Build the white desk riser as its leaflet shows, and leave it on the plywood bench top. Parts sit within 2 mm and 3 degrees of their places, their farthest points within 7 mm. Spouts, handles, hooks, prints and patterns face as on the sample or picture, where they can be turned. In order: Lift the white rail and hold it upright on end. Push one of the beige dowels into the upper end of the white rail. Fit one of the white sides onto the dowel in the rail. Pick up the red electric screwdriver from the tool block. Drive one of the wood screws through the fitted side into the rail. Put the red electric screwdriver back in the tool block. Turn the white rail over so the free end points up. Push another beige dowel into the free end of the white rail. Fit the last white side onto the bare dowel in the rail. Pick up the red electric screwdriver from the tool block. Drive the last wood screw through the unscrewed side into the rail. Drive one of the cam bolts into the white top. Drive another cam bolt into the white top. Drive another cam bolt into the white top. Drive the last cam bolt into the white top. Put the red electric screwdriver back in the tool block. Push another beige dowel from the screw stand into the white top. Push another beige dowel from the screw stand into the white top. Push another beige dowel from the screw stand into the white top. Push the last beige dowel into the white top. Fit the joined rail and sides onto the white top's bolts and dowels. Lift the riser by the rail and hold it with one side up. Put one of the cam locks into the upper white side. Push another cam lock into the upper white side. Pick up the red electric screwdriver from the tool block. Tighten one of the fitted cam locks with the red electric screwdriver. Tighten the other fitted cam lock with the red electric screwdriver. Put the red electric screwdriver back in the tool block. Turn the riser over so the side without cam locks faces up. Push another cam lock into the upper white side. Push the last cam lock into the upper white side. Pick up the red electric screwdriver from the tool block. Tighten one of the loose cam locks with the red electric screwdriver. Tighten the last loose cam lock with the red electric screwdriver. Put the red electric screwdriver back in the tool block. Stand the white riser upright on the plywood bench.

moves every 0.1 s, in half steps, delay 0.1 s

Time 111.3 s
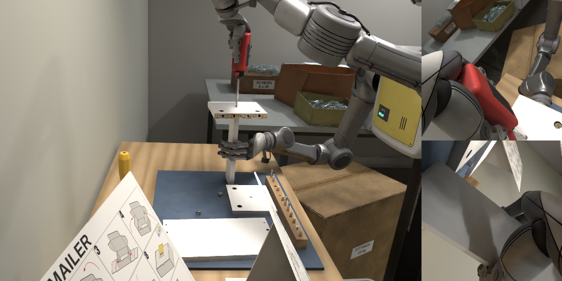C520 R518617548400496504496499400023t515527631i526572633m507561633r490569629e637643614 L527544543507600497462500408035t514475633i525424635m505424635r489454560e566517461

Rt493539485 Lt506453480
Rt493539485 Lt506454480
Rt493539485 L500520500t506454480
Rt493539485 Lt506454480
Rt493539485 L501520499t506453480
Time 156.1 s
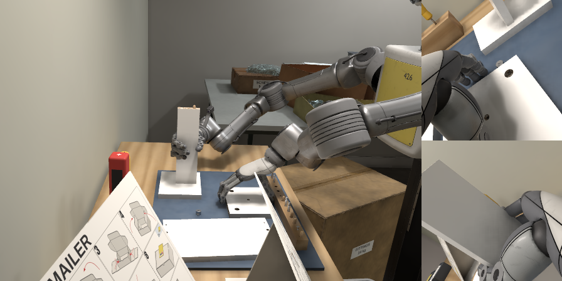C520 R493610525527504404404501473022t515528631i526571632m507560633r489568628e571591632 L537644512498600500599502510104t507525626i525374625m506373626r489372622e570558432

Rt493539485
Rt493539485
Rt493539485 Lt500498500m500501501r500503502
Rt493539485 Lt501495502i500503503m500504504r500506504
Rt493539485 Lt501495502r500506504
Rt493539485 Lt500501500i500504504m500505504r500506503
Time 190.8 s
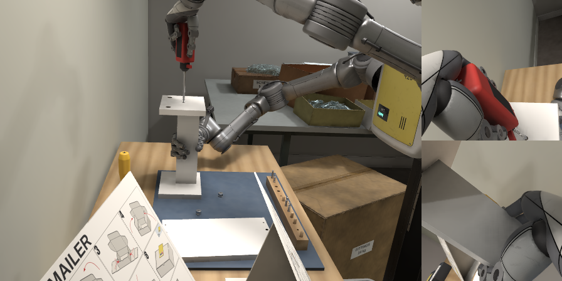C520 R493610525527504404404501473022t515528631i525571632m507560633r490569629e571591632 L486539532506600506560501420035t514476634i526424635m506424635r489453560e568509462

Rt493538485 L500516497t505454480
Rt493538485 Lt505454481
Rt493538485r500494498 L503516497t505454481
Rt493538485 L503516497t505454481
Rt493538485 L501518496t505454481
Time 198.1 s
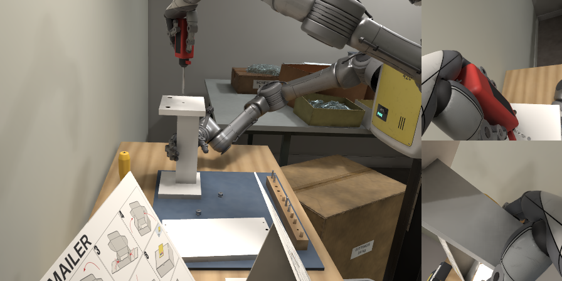C520 R493610524528503404404501472083t511501634i525604635m507597636r489598631e571591633 L486535532506600505560500420035t514476633i526424635m506424635r489453560e569508464

R503498500i500502500 Lt506453480
R501498501t500501500i500499500 L504496499t506453480
R500498511i500498500 Lt506453479
R497496523i500498500 Lt506453479
R492496535 Lt506453479
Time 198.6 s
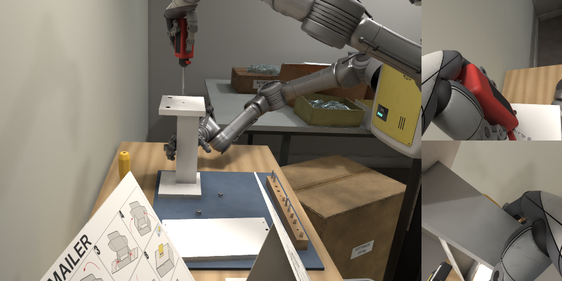C520 R493610526528503404404501472092t510497634i525606635m507604636r489605631e571590634 L485535532506600505560500420035t514476633i526424635m506424635r489453560e569508464

R489496544i500499500 Lt507453480
R488498551 Lt507453480
R488496554 Lt507453479
R485494562 Lt507453479
R482494570501500501500 Lt507453479
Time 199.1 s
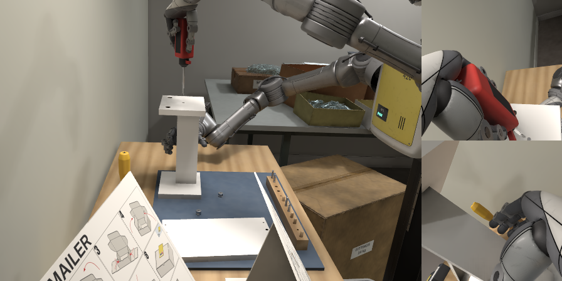C520 R489609539528503404404501472091t510498634i525605636m507604636r489605631e572585639 L485535532506600505560500420035t514476633i526424635m506424635r489453560e569508464

R487494576503498503500 Lt507453480
R499494574503498506500t500498500i500502500m500502500r500502500 Lt507453480
R529494559504494513500t499496500i500504500m500504500r500504500 Lt507453479
R564494538507488521500 Lt507453479
R592494523509486530500 Lt507453479
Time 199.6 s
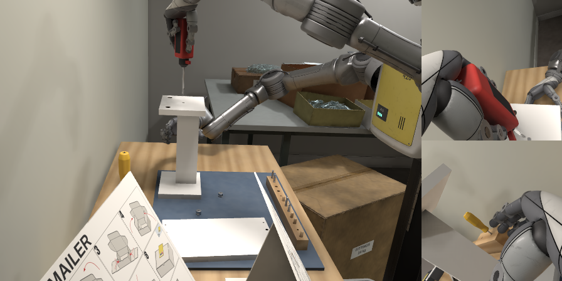C520 R490609557530508405405495469097t509494634i525608635m507607636r489608631e576580647 L485535532506600505560500420035t514476633i526424635m506424635r489453560e569508464

R604494513511484534500 Lt507453479
R603494501511482534500 Lt507453479
R596494485511482534500 Lt507453479
R581494455511482534500 Lt507453479
R566494428511480534500 Lt507453479
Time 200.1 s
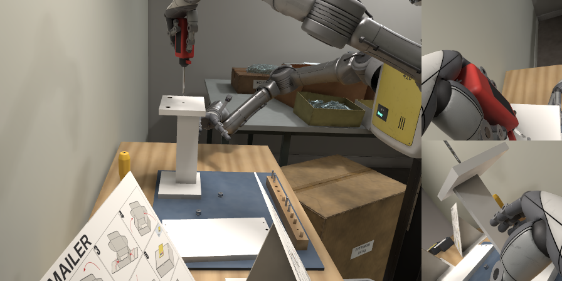C520 R515609558537527411415472456099t509493634i525609635m507608636r489609631e587578658 L486535532506600505560500420035t514476633i526424635m506424635r489453560e569508464

R557494406511480534500 Lt507453479
R551494398511482534500 Lt507453479
R550494396509484536500 Lt507453479
R550494399509484536500 Lt507453479
R551494398511484534500 Lt507453479
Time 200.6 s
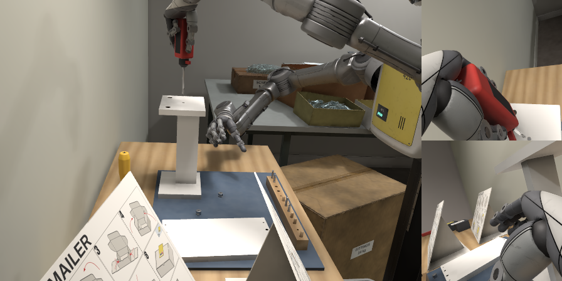C520 R527609537540545420433455441099t509493634i525609635m507608636r489609631e582581653 L485535532506600505560500420035t514476633i526424635m506424635r489453560e569508464

R550494399511484534500 Lt508453479
R543498398511482534500 Lt508453479
R532504397512484536500 Lt508453479
R513514398512484536500 Lt508453479
R495524399511484534500 Lt508453479
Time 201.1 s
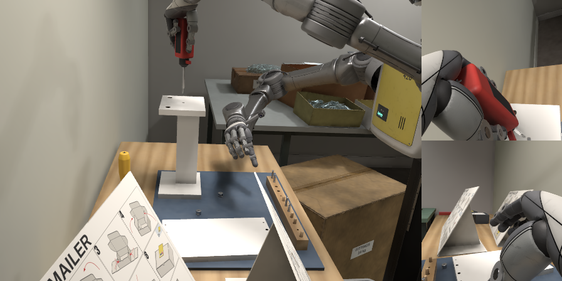C520 R538610511534564431458445428099t509493634i525609635m507608636r489609631e570581639 L485535532506600505560500420035t514476633i526424635m506424635r489453560e569508464

R484532399511484534500 Lt508453479
R479534401511484534500 Lt508453479
R479534401512484536500 Lt508453479
R478534399512486536500 Lt508453479
R479532401511486534500 Lt508453479
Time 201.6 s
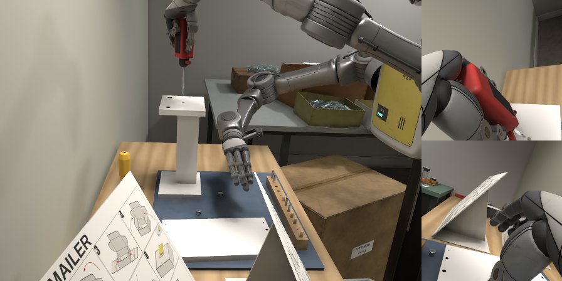C520 R533620482520580444491444417099t509493634i525609635m507608636r489609631e555578606 L485535532506600505560500420035t514476633i526424635m506424635r489453560e569508464

R481532408509486533500 Lt508453479
R486524430508490526500 Lt508453479
R492514455505494517500 Lt508453479
R498504480503498509500 Lt508453479
R500500494 Lt508453479
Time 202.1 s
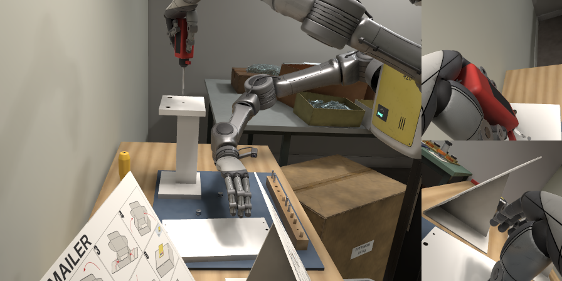C520 R528627464507587451511450414099t509493634i525609635m507608636r489609631e552577587 L485535532506600505560500420035t514476633i526424635m506424635r489453560e569508464

Lt508453479
Lt508453479
hold
hold
L506496500
R503498503 L507496502
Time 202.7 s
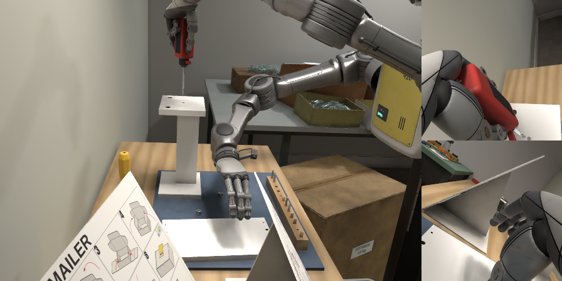C520 R528627464506587451511451414099t509493634i525609635m507608636r489609631e552577587 L486535532506600505560500420035t514476633i526424635m506424635r489453560e569508464

hold
hold
hold
R500504500
R500512500
R500520500
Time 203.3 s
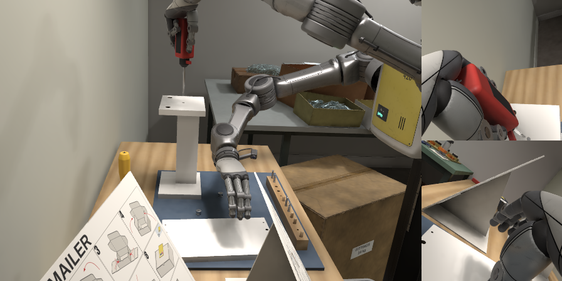C520 R527628464506587451511451414099t509493634i525609635m507608636r489609631e552578587 L486535532506600505560500420035t514476633i526424635m506424635r489453560e569508464

R500522500499500501500
R500518500
R500514500
R501516501
R501520499
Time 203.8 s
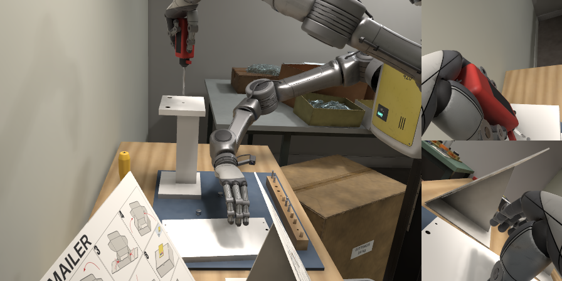C520 R527632464506587451511450414097t509495634i525609635m507608636r489609631e553581586 L486535532506600505560500420035t514476633i526424635m506424635r489453560e569508464

R501522499t500498499
R501524499
L500498497
Rt499495499
Rt499493498
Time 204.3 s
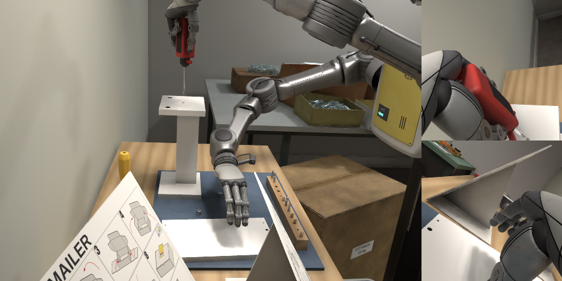C520 R527632465505588453511453413094t510498634i525609635m507608636r489609631e553579586 L486535533506600505560500420035t514476633i526424635m506424635r489453560e568508464

Rt499492498
L504498496
Rt499491498 L516498499500504500500
Rt499490498 L534498501500506500500
L564496505500512500500e511490448
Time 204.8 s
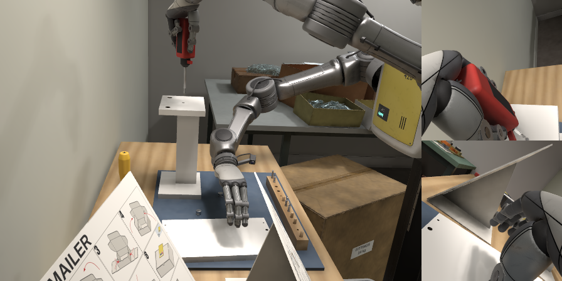C520 R527632465505588453511453412095t510498634i525609635m507608636r489609631e553579586 L488535533506600505558500419035t514476633i526424635m506424635r489453560e569508461

Rt498489498 L588496507500516500500e517486434
L604494510503520500500e518488432
Rt498488497 L610496511501522499500e520492440
L612496512501524499500e519492448
Rt498487496 L611496515501524499500e518494455
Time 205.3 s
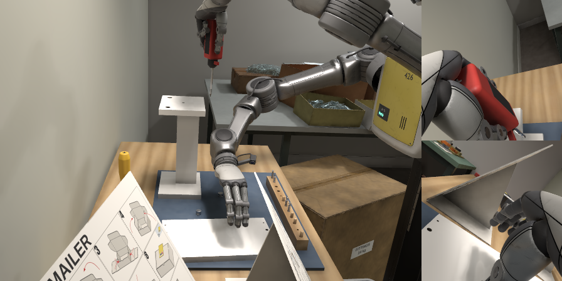C520 R527632465505588453511453412096t510497635i525609635m507608636r489609631e553579585 L509535535506600504547501412035t514476633i526424635m506424635r489453560e573505446

L612498512500524497500e516494462
L609502512500522497500e515498466
Rt498486495 L597514512500522497500e510504473
L585534510500524497500e503516477
Rt498486495 L565562507500524497500e493532481
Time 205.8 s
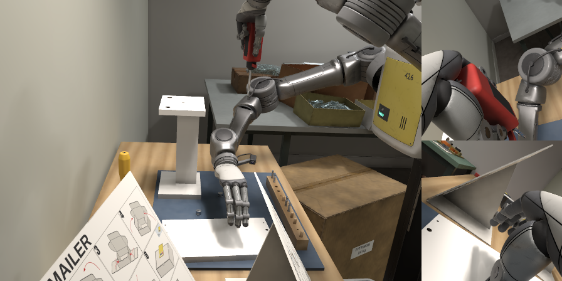C520 R527632465505588453511453412096t510496634i525609635m507608636r489609631e553579585 L539538539507600503526501403035t514476633i526424635m506424635r489453560e578504435

Rt498486495 L549586505500522497500e485548484
Rt498485496 L540600504501522499500e482556487
Rt498485496 L537604504501524499500e480560491
L537604504501524499500e480562494
Rt498485495 L535602505501522499500e482562495
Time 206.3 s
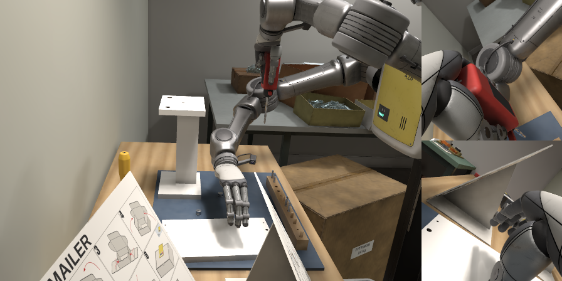C520 R527632464505588453511453413097t509495634i525609635m507608636r489609631e553579585 L551561540508600502506501400035t514476633i526424635m506424635r489453560e574517431

L537602506501522499500e482562501
L535598505500522500500
Rt498484495 L528586503500516500500t511452479i496525492
L520572503500512500500
Rt498485495 L508548500
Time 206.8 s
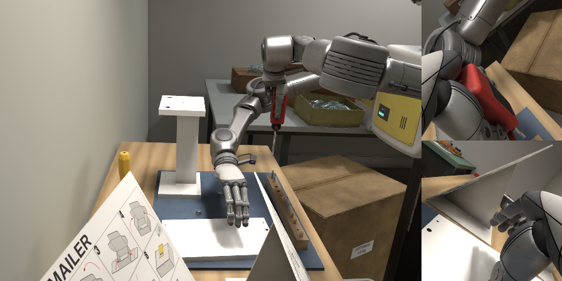C520 R527632464505588453511453413097t510495634i525609635m507608636r489609631e553579585 L560587542508600501488502401035t514475633i525424635m505424635r489453560e570532432

Rt498486495 L504526499
Rt498487495 L501508499
Rt498488496
hold
hold
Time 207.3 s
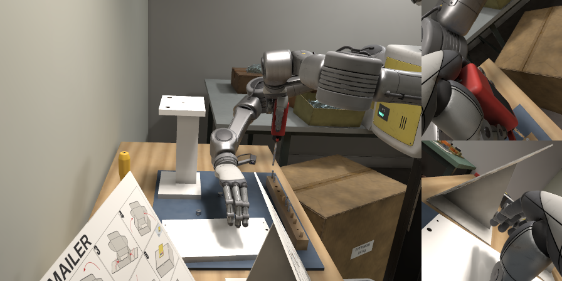C520 R527632465505588453511453413097t510495633i525609635m507608636r489609631e553579585 L561592542508600501486502401035t514475633i524424635m505424635r489453560e570534432

Rt498487496
hold
L494498500
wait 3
L501500499499500499500
L503504500
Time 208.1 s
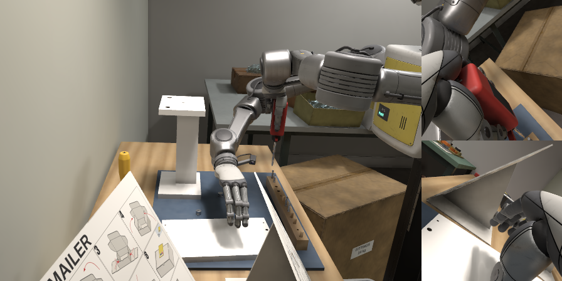C520 R527632465505588453511453413097t510495632i525609635m507608636r489609631e553579585 L560592542509600500486501401035t514475633i524424635m505424635r489453560e570534432

L504508501497500497500
L503510500
L501508499
hold
L500500500
